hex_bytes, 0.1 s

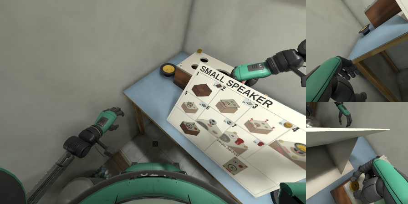R 327 374 304, 1 100 0, -95 1 30, 5, tips 4 31 124, 25 58 126, 7 45 70, -10 42 62, -22 41 56. L -176 533 247, 15 91 39, -35 41 -84, 46, tips 15 -17 124, 21 -77 125, 4 -77 125, -13 -77 121, -27 -79 109. Base. Head 0 50. Camera 527, -1 83 56, 100 1 0

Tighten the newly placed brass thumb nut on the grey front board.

800800800800800800FFF8008008007EF7FD7FF80080080080080080080080080080080080080080080085C800800800800800800800800800800800800800800800800800800800800
